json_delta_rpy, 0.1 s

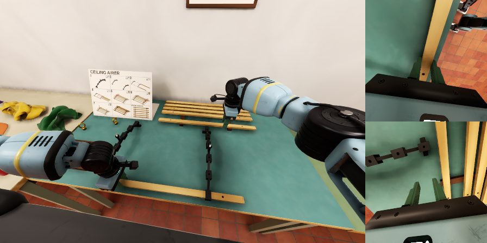R 660 -146 109, 0 1 -100, 100 0 0, 32. L 326 287 24, -1 -1 -100, -100 -2 1, 23. Base. Head 8 44. Camera 173 11 563, 71 10 -69, 14 -99 0

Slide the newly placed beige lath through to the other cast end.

{"left": {"position": {"x": -0.2, "y": 4.3, "z": 0.0}, "grip": 0.00}}
